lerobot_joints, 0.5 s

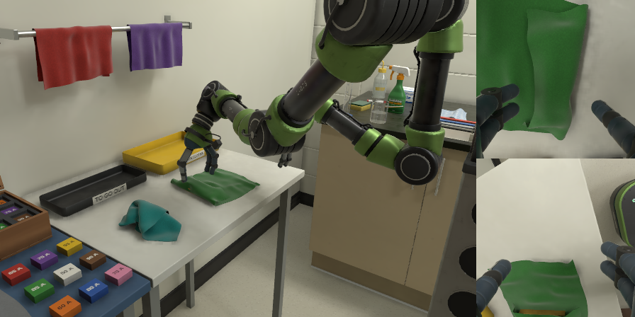R joints -2 -10 127 -13 -67 -162, 490 -233 93, 21 0 -98, -94 28 -20, 100, tips 0 -59 145, 12 58 147, -12 58 147. L joints -31 39 58 -40 -107 -76, 624 -27 62, 5 0 -100, 17 98 1, 80, tips 0 49 146, 12 -48 147, -12 -48 147. Torso joints 660. Base. Camera -88 822 549, 52 -77 -37, -83 -56 2
{"right_j1.pos": -1.6, "right_j2.pos": -9.9, "right_j3.pos": 126.9, "right_j4.pos": -12.5, "right_j5.pos": -66.8, "right_j6.pos": -161.6, "right_grip.pos": 79, "right_thumb_x.pos": 0.0, "right_thumb_y.pos": -59.0, "right_thumb_z.pos": 145.4, "right_index_x.pos": 11.5, "right_index_y.pos": 57.9, "right_index_z.pos": 146.9, "right_middle_x.pos": -11.5, "right_middle_y.pos": 57.9, "right_middle_z.pos": 146.6, "left_j1.pos": -31.4, "left_j2.pos": 38.5, "left_j3.pos": 58.3, "left_j4.pos": -40.3, "left_j5.pos": -106.9, "left_j6.pos": -76.1, "left_grip.pos": 64, "left_thumb_x.pos": 0.0, "left_thumb_y.pos": 49.4, "left_thumb_z.pos": 145.6, "left_index_x.pos": 11.5, "left_index_y.pos": -48.0, "left_index_z.pos": 146.5, "left_middle_x.pos": -11.5, "left_middle_y.pos": -48.2, "left_middle_z.pos": 146.6, "t1.pos": 660.4, "forward.pos": 0.0, "left.pos": 0.0, "turn_left.pos": 0.0}

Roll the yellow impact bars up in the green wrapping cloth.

{"right_j1.pos": -1.4, "right_j2.pos": -10.2, "right_j3.pos": 127.0, "right_j4.pos": -11.6, "right_j5.pos": -66.2, "right_j6.pos": -162.5, "right_grip.pos": 80, "right_thumb_x.pos": 0.0, "right_thumb_y.pos": -58.7, "right_thumb_z.pos": 145.3, "right_index_x.pos": 11.5, "right_index_y.pos": 58.4, "right_index_z.pos": 146.9, "right_middle_x.pos": -11.5, "right_middle_y.pos": 57.5, "right_middle_z.pos": 146.5, "left_j1.pos": -31.5, "left_j2.pos": 38.8, "left_j3.pos": 57.7, "left_j4.pos": -40.2, "left_j5.pos": -106.5, "left_j6.pos": -75.7, "left_grip.pos": 64, "left_thumb_x.pos": 0.0, "left_thumb_y.pos": 50.0, "left_thumb_z.pos": 145.7, "left_index_x.pos": 11.5, "left_index_y.pos": -48.1, "left_index_z.pos": 146.5, "left_middle_x.pos": -11.5, "left_middle_y.pos": -48.1, "left_middle_z.pos": 146.7, "t1.pos": 660.4, "forward.pos": -0.2, "left.pos": 0.0, "turn_left.pos": 0.0}
